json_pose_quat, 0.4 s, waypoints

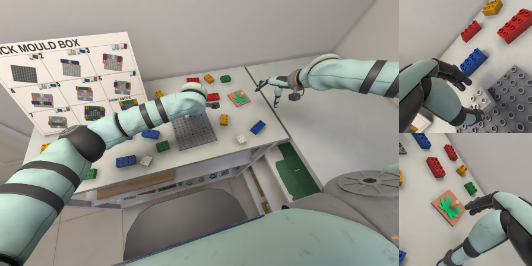R 453 -401 107, 0 0 -100, 96 29 0, 81, tips 13 -10 103, 20 89 104, 6 89 105. L 504 -94 50, 1 1 -100, -100 -5 -1, 42, tips 12 -13 104, 20 -66 105, 5 -67 105. Base. Head -15 53. Camera 139 -23 529, 46 -16 -87, -26 -96 4
{"right": {"position": [0.453, -0.401, 0.107], "rotation": [0.001, 0.594, 0.804, 0.000], "gripper": 0.081, "thumb": [0.013, -0.010, 0.103], "index": [0.020, 0.089, 0.104], "middle": [0.006, 0.089, 0.105]}, "left": {"position": [0.504, -0.094, 0.050], "rotation": [0.006, -0.725, 0.689, 0.001], "gripper": 0.042, "thumb": [0.012, -0.013, 0.104], "index": [0.020, -0.066, 0.105], "middle": [0.005, -0.067, 0.105]}, "base": [0.000, 0.000, 0.000], "head": [-0.270, 0.919]}

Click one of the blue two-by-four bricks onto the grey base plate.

{"left": {"position": [0.496, -0.025, 0.080], "rotation": [0.006, -0.666, 0.746, 0.000], "gripper": 0.050, "thumb": [0.013, -0.008, 0.104], "index": [0.020, -0.071, 0.106], "middle": [0.005, -0.071, 0.105]}}
